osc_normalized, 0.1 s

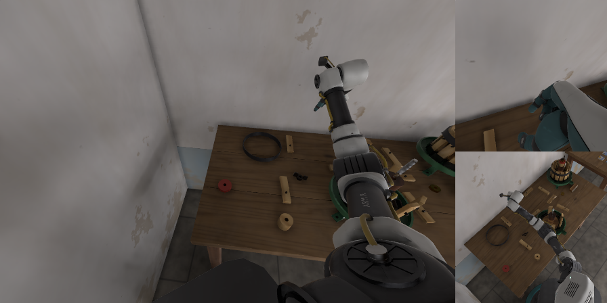R 508 -693 236, 28 12 -95, 26 -97 -5, 23, tips 14 21 124, 15 73 125, 7 44 74, -10 40 66, -22 39 59. Base. Head -26 43. Camera 99 -44 632, 61 -32 -73, -44 -90 2

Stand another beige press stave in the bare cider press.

[-0.003, 0.000, 0.002, 0.000, 0.000, 0.000, 0.52, 0.000, 0.000, 0.000, 0.000, 0.000, 0.000, 0.000, 0.000, 0.000, 0.000, 0.000, 0.000, 0.000, 0.000, 0.000, 0.011, -0.008, 0.017, 0.000, 0.000]
